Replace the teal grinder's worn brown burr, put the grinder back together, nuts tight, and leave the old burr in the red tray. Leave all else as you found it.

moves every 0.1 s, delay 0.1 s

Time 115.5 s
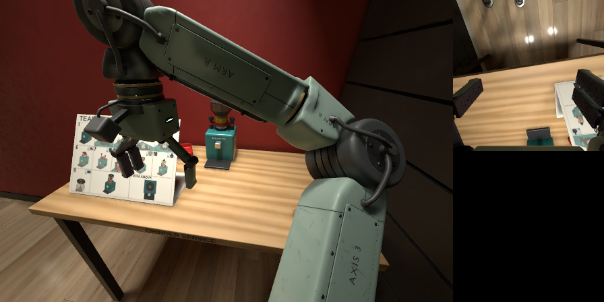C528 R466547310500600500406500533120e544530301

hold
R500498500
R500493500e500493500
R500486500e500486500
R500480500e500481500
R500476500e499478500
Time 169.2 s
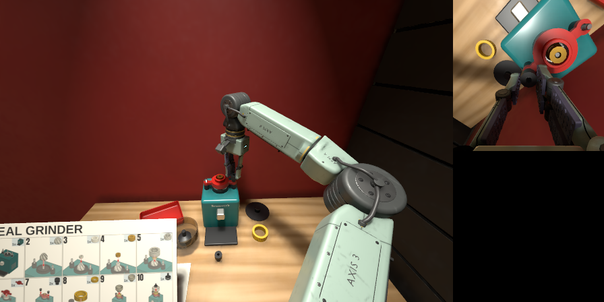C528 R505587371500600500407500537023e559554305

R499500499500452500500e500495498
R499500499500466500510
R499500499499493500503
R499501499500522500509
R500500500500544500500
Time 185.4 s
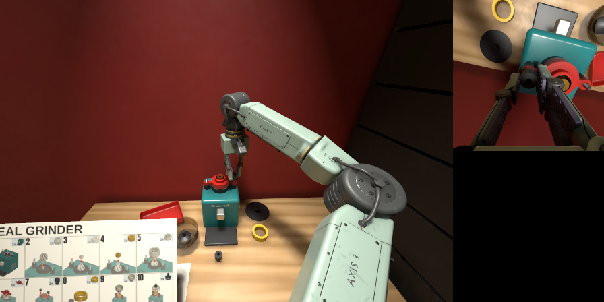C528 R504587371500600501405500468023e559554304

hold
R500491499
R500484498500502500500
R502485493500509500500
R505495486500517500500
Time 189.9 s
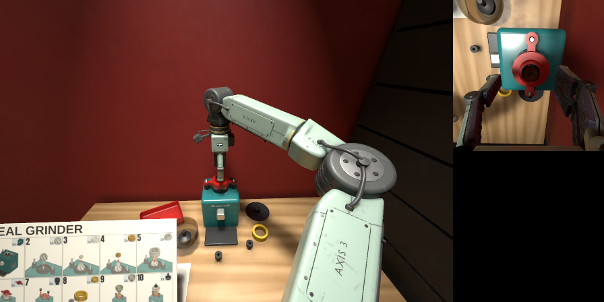C528 R491584370500600499497501600078e551543306

hold
hold
R500511500
R500521500
R500525500
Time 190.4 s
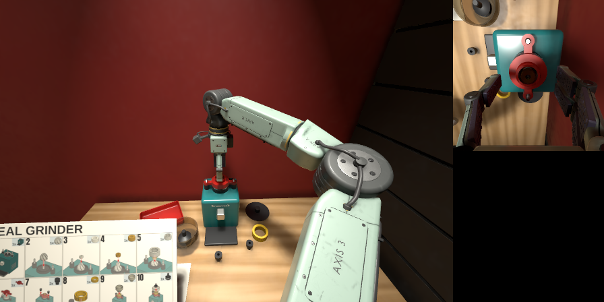C528 R491587370500600500497500600078e552545306

R500521500501500500481
R500513500
R500505500
hold
hold
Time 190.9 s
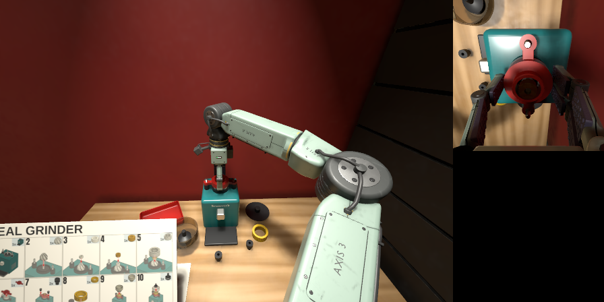C528 R491595370500600500497500600065e554548306

R500489500
R500479500500501500492
R500473500500504500500
R501474498500510500500
R503481491500528500500e502493494
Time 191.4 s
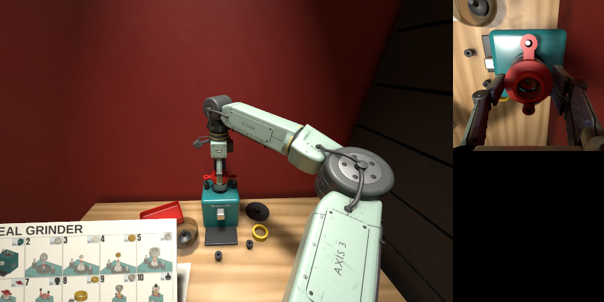C528 R491585370500600500505500600065e552543305

R506490481500544500500e510494488
R511497470499551500500
R513500461499553500500e524491471
R514503457500554500500e528498470
R516504454499555501500e529501468
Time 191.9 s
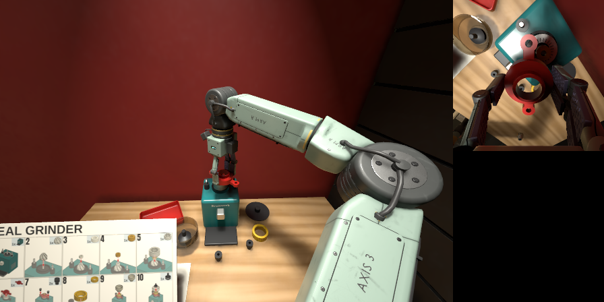C528 R497583353500600501583499556064e562539293

R516504454499554501500e527505469
R515504454499553501500e525504467
R515507454499554500500e524504465
R515511454498555500500e523508466
R514520458498554501500e523519473
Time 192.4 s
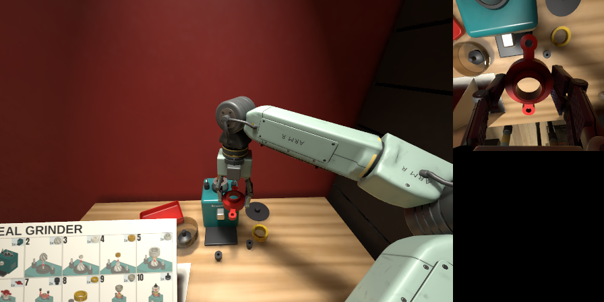C528 R505586328500600501591500459064e576541274

R512530465499551501500e519515472
R509540474499540500500e516520482
R505546484499522500500e514529495
R502550493499508500500e512529502
R501550498500502500500e507522503
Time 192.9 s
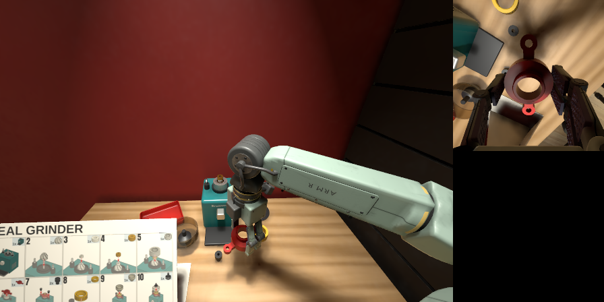C528 R509608316500600500553500415064e584554266

R500549499e505520504
R500548500
R500544500
R499534500
R499525500
